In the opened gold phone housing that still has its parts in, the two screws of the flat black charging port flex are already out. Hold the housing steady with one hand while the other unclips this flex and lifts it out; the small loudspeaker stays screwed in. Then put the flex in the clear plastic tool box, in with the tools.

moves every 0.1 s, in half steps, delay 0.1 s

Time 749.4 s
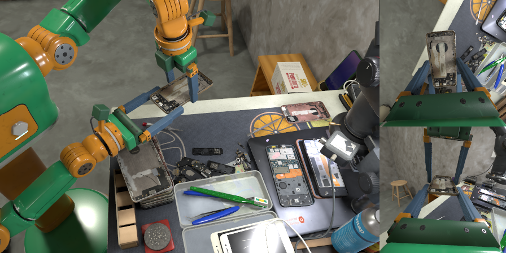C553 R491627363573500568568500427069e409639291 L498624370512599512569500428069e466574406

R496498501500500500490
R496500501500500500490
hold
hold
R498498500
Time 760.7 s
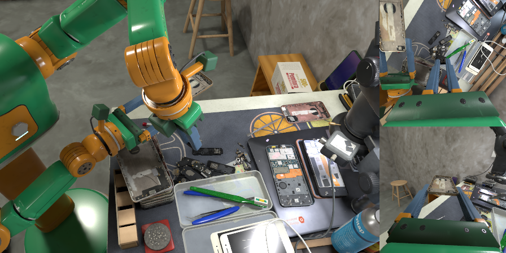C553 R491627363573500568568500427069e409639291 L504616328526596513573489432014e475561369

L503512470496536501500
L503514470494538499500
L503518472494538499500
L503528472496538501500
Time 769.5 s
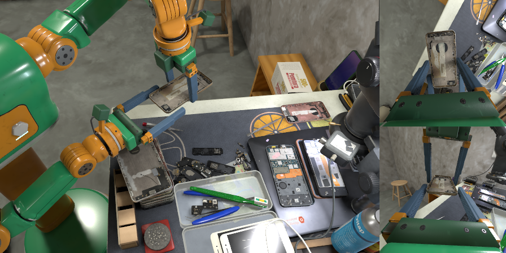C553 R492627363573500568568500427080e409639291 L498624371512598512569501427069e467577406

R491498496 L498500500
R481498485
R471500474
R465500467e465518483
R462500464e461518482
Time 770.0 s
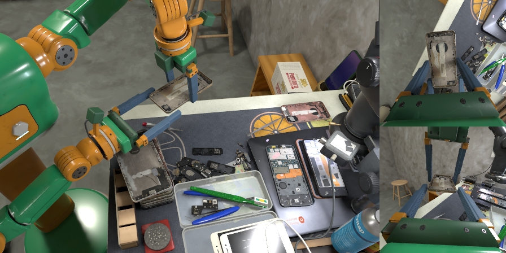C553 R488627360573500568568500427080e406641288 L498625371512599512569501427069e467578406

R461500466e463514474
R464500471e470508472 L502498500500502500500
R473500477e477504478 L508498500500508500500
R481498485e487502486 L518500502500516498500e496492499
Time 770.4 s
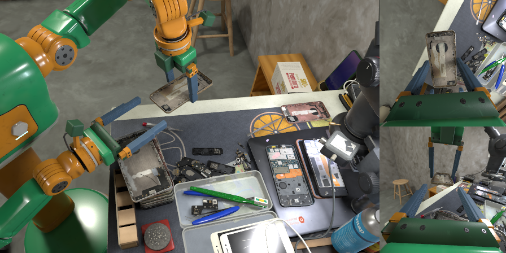C553 R481627353573500568568500427080e398644283 L498624371512599512568501427069e467577406

Re496500493 L528500505499522498500e496490499
L534498504499524498500e501494496
R498500500 L536498505500526498500
L536502503500528498500
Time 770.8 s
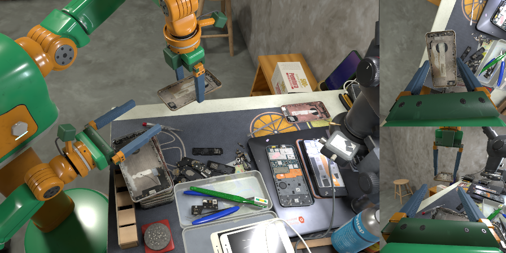C553 R479627351573500569569500427080e396644282 L504624372513599510557500418069e467576406

L534506502499528498500
L534510504499526498500
L536514505500526498500
L536518505500526498500
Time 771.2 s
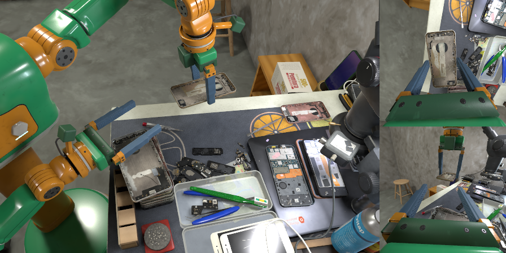C553 R479627351573500569569500427080e396644281 L512626372515599507540500408069e468576405

L534520502499528498500
L533532502499526498500
L530548503500524498500
L528562503500522498500
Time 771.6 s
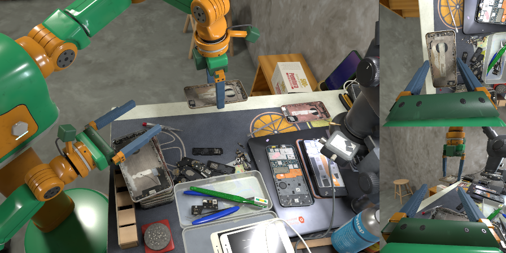C553 R479627351573500569569500427080e396644281 L519631373516599503522500402069e470577403

L522568501499518498500
L516568502499514498500
L512564501499512498500
L508558502499508498500
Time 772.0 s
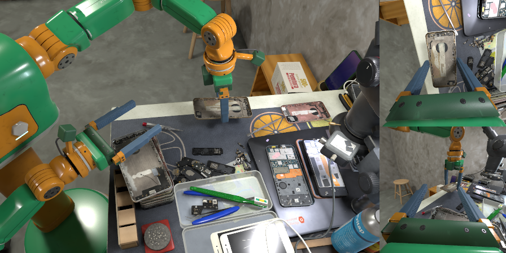C553 R479627351573500569569500427080e396644281 L525645374516599502509500400069e473581402

L502546500499504498500
L500532500
L498520500500502500500
L498510500
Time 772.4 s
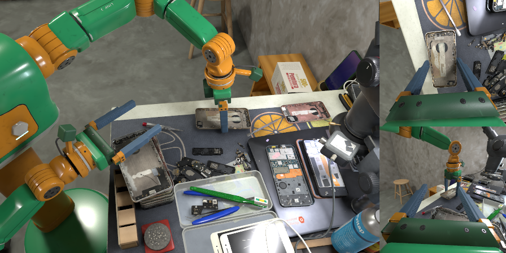C553 R479627351573500569569500427080e396644281 L527656374518598501505500400069e475584401

hold
hold
L496498499
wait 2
L496500499
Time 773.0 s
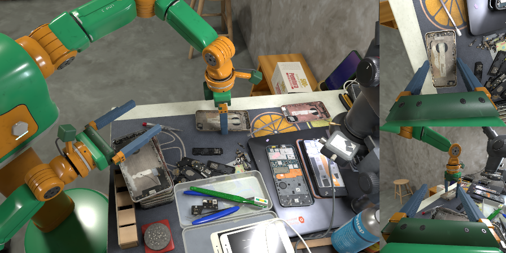C553 R479627351573500569569500427080e396644281 L527657374517598500504500400069e475584400

L496502501
hold
L498502500
hold
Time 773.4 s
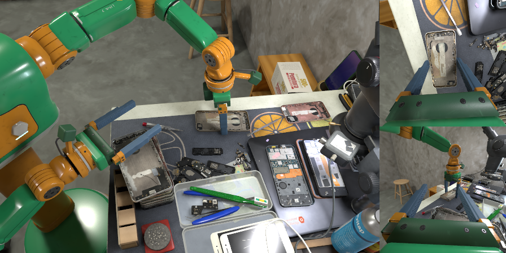C553 R479627351573500569569500427080e396644281 L527658374517598500504500400069e475584400

hold
hold
L498500500500500500511
hold
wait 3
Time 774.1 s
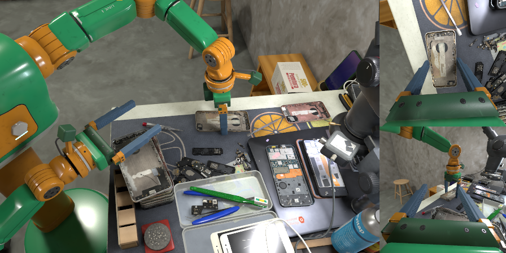C553 R479627351573500569569500427080e396644281 L527658374517599500504500400069e475584400

hold
L498488500
L496470499
L494452501
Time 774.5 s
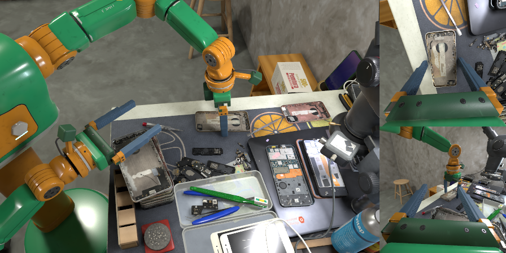C553 R479627351573500569569500427080e396644281 L527657374517599500504500400080e475584400

L492440500
L489434501
L485434501
L484434500
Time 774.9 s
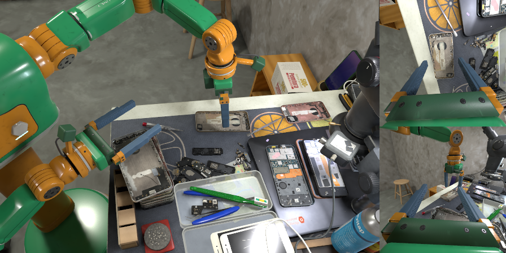C553 R479627351573500569569500427080e396644281 L526646374517598500504499400080e473582402

L484432500
L486438499
L488452499
L492470500
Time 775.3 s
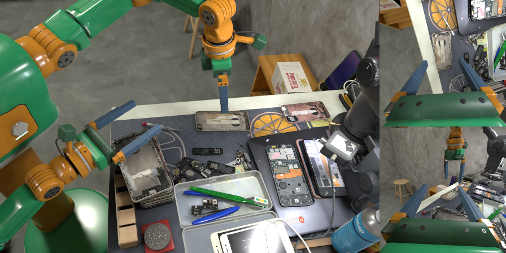C553 R479627351573500569569500427080e396644281 L523632374518598500504499400080e471578403

hold
hold
hold
hold
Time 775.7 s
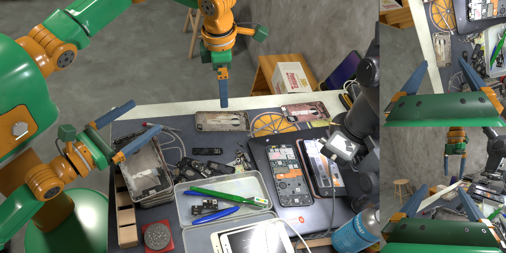C553 R479627351573500569569500427080e396644281 L522628374517599500504500400080e471576402

hold
hold
hold
hold
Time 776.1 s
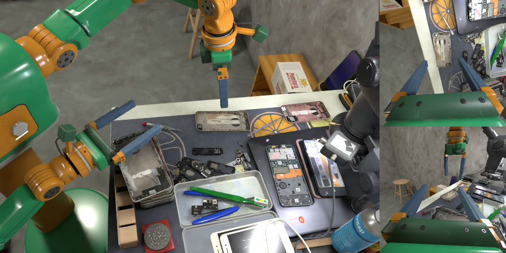C553 R479627351573500569569500427080e396644281 L522628374517599500504500400080e471576402

hold
hold
hold
hold
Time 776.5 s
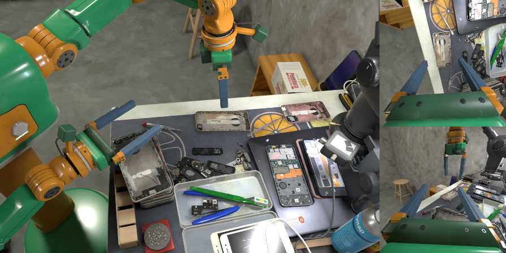C553 R479627351573500569569500427080e396644281 L522628374517599500504500400080e471576402

done
